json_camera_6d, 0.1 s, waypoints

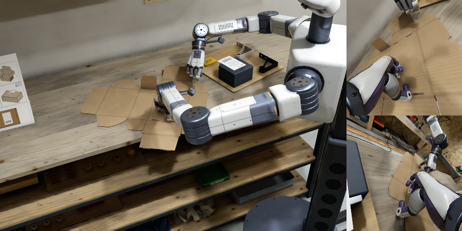R 120 -166 2001, 0 86 51, -20 50 -84, 29, tips 16 16 107, 16 77 108, 6 43 74, -10 40 66, -22 39 59. L -22 1 1851, 2 80 60, 15 59 -79, 24, tips 15 -19 106, 17 -72 106, 6 -44 70, -10 -40 62, -21 -39 56. Base. Camera 1121, -3 -79 -61
{"right": {"position": [0.120, -0.166, 2.001], "rotation": [0.981, 0.098, -0.170, -0.196, 0.503, -0.842], "gripper": 0.029, "thumb": [0.016, 0.016, 0.107], "index": [0.016, 0.077, 0.108], "middle": [0.006, 0.043, 0.074], "ring": [-0.010, 0.040, 0.066], "little": [-0.022, 0.039, 0.059]}, "left": {"position": [-0.022, 0.001, 1.851], "rotation": [0.988, -0.108, 0.112, 0.154, 0.590, -0.792], "gripper": 0.024, "thumb": [0.015, -0.019, 0.106], "index": [0.017, -0.072, 0.106], "middle": [0.006, -0.044, 0.070], "ring": [-0.010, -0.040, 0.062], "little": [-0.021, -0.039, 0.056]}, "base": [0.000, 0.000, 0.000]}

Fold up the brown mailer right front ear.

{"right": {"position": [0.118, -0.133, 2.021], "rotation": [0.980, 0.092, -0.175, -0.197, 0.500, -0.844], "gripper": 0.029, "thumb": [0.016, 0.017, 0.107], "index": [0.016, 0.078, 0.108], "middle": [0.006, 0.043, 0.075], "ring": [-0.010, 0.040, 0.066], "little": [-0.021, 0.039, 0.059]}, "left": {"position": [-0.022, 0.014, 1.862], "rotation": [0.989, -0.105, 0.099, 0.142, 0.593, -0.793], "gripper": 0.027, "thumb": [0.016, -0.018, 0.107], "index": [0.016, -0.076, 0.107], "middle": [0.006, -0.044, 0.069], "ring": [-0.010, -0.040, 0.061], "little": [-0.021, -0.040, 0.054]}, "base": [0.000, 0.000, 0.000]}
